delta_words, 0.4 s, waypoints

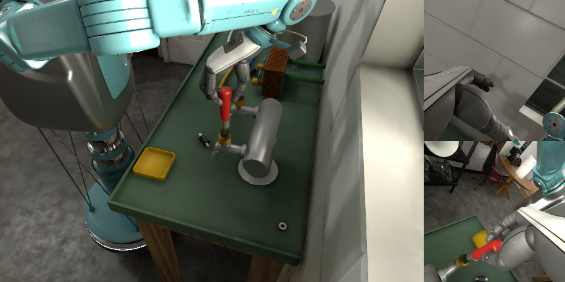R 22 391 482, 0 100 0, -100 0 -7, 19, tips 14 30 124, 23 61 125, 6 67 125. L 61 153 740, 33 35 -88, -94 1 -35, 96, tips 15 12 123, 21 -106 124, 4 -106 125. Base. Camera 704, -1 74 68, 100 2 0

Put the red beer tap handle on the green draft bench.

R left 18 up 30 away 16 cw 15 close 15t501514497i499497499m500491497 L right 0
